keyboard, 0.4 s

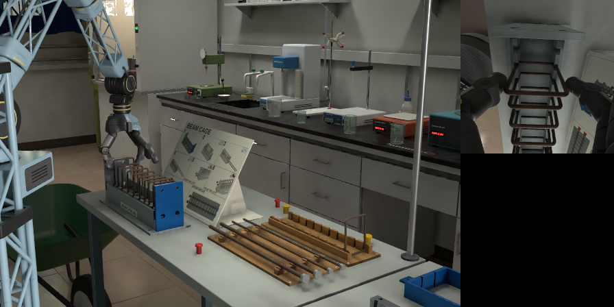R -373 479 1938, -1 100 2, 83 0 55, 76, tips 0 -52 176, 30 111 168, 0 48 178, -30 106 171. Base. Camera 621, 0 23 97, 100 0 0

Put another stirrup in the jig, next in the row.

> a1 f12 x15 index 0 1 -1 ring 0 3 -1
